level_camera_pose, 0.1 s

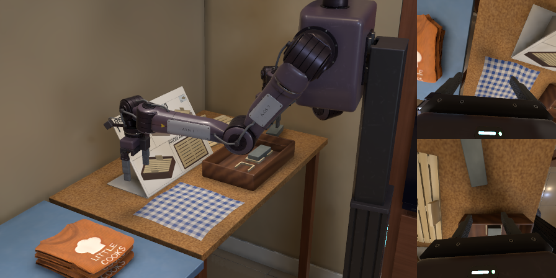R 246 901 2174, 0 100 -1, 89 0 -46, 66. L -230 830 1623, 0 100 0, 38 0 93, 110. Base. Camera 1002, 0 41 91, 100 0 0
R562725793500600499589500454066 L442708656500600500538500593110 B500500500

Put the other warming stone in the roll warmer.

R566725805500600500590500457066
